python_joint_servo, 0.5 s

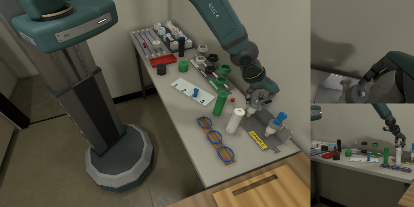R joints -27 79 60 4 0, 689 339 105, 0 0 -100, 89 45 0, 23, tips 14 20 124, 15 71 125, 7 45 69. Torso joints 865. Base. Camera 680 -213 576, -47 49 -73, 77 64 -7
arm.servo_j([-0.472, 1.378, 1.050, 0.070, 0.003])
arm.gripper.move(0.023)
arm.move_thumb(0.014, 0.020, 0.124)
arm.move_index(0.015, 0.071, 0.125)
arm.move_middle(0.007, 0.045, 0.069)
torso.move(0.865)
base.move(0.000, 0.000, 0.000)

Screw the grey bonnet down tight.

arm.servo_j([-0.471, 1.378, 1.049, 0.073, 0.003])
arm.gripper.move(0.012)
arm.move_thumb(-0.006, 0.028, 0.124)
arm.move_index(0.034, 0.063, 0.125)
arm.move_middle(0.007, 0.045, 0.068)
